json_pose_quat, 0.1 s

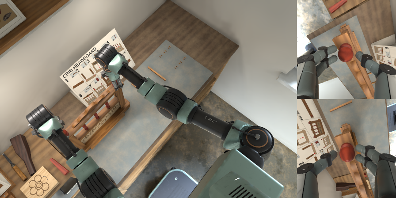R 697 -167 372, 0 0 -100, -96 30 0, 37, tips 0 -28 145, 12 26 146, -12 27 146. L 697 161 374, 0 0 -100, 87 -48 0, 38, tips 0 28 145, 12 -27 147, -12 -27 147. Base. Camera 249 99 1415, 24 -27 -93, -76 -66 0
{"right": {"position": [0.697, -0.167, 0.372], "rotation": [0.000, -0.594, 0.805, 0.000], "gripper": 0.037, "thumb": [0.000, -0.028, 0.145], "index": [0.012, 0.026, 0.146], "middle": [-0.012, 0.027, 0.146]}, "left": {"position": [0.697, 0.161, 0.374], "rotation": [0.002, 0.861, 0.508, -0.001], "gripper": 0.038, "thumb": [0.000, 0.028, 0.145], "index": [0.012, -0.027, 0.147], "middle": [-0.012, -0.027, 0.147]}, "base": [0.000, 0.000, 0.000]}

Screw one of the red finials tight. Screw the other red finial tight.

{"right": {"position": [0.697, -0.168, 0.372], "rotation": [0.000, -0.593, 0.805, 0.000], "gripper": 0.033, "thumb": [0.000, -0.024, 0.145], "index": [0.012, 0.022, 0.146], "middle": [-0.012, 0.023, 0.146]}, "left": {"position": [0.696, 0.161, 0.374], "rotation": [0.002, 0.862, 0.507, -0.001], "gripper": 0.032, "thumb": [0.000, 0.023, 0.145], "index": [0.012, -0.021, 0.147], "middle": [-0.012, -0.022, 0.147]}}
